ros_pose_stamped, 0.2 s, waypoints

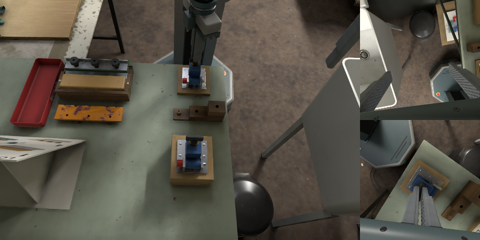R 412 -4 907, 0 0 -100, 88 48 0, 6. L 572 337 1095, 0 0 -100, 0 -100 0, 128. Base. Camera 938 -27 1451, -48 -1 -88, -9 100 4
right_pose: {position: {x: 0.4124, y: -0.0039, z: 0.9074}, orientation: {x: 0.510, y: 0.860, z: 0.001, w: 0.000}}
right_gripper: {position: 0.0059}
left_pose: {position: {x: 0.5720, y: 0.3369, z: 1.0948}, orientation: {x: 1.000, y: 0.001, z: -0.001, w: 0.000}}
left_gripper: {position: 0.1280}
base: {forward: 0.0000, left: 0.0000, turn_left: 0.000}

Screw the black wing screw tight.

right_pose: {position: {x: 0.4128, y: -0.0038, z: 0.9070}, orientation: {x: 0.747, y: 0.665, z: 0.000, w: 0.001}}
right_gripper: {position: 0.0000}
left_pose: {position: {x: 0.5719, y: 0.3363, z: 1.0954}, orientation: {x: 1.000, y: 0.001, z: -0.001, w: 0.000}}
base: {forward: 0.0000, left: 0.0001, turn_left: 0.001}
